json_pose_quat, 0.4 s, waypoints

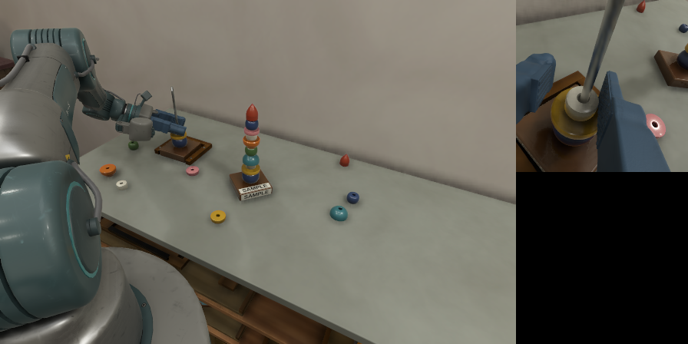R 656 334 875, 52 -76 -39, -82 -57 1, 46. Base. Camera -17 -240 1352, 73 32 -60, 42 -90 4
{"arm": {"position": [0.656, 0.334, 0.875], "rotation": [0.261, 0.739, -0.386, 0.487], "gripper": 0.046}, "base": [0.000, 0.000, 0.000]}

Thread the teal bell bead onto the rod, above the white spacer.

{"arm": {"position": [0.608, 0.338, 0.885], "rotation": [0.250, 0.747, -0.369, 0.493]}}
